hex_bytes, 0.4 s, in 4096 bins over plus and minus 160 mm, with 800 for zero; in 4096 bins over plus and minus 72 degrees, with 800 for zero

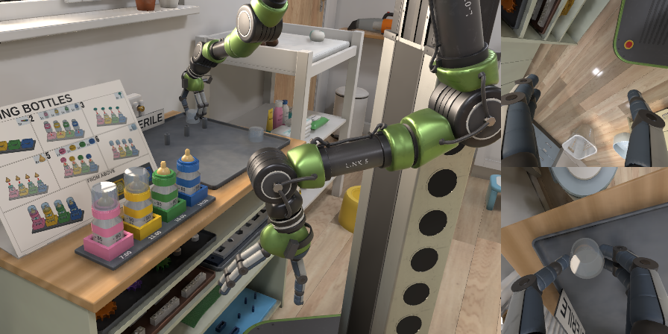R -183 555 1679, 0 100 0, 75 0 -66, 40, tips 0 -28 144, 12 29 146, -12 30 146. L 50 569 712, -30 95 -5, 94 30 16, 126, tips 0 75 145, 12 -74 147, -12 -74 147. Base. Camera 592, 2 41 91, 100 -5 0

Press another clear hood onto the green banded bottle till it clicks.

6079B45C97FF80071CCE98008008008007F17FF8007F27FC800800800800800800000800800800800800800800800800800800800
